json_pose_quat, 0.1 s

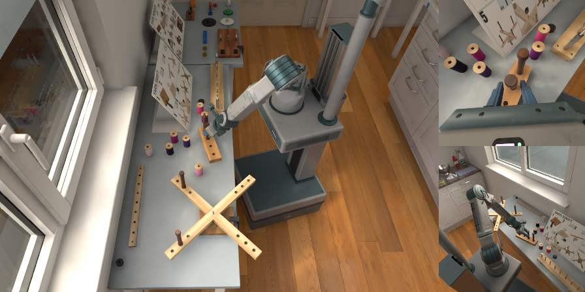R 447 -1 850, 28 -51 -82, -87 -48 0, 36. Base. Camera 701 989 2065, -18 -58 -79, -96 29 0
{"arm": {"position": [0.447, -0.001, 0.850], "rotation": [0.155, 0.821, -0.483, 0.260], "gripper": 0.036}, "base": [0.000, 0.000, 0.000]}

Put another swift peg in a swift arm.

{"arm": {"position": [0.452, -0.011, 0.838], "rotation": [0.155, 0.822, -0.483, 0.261]}}
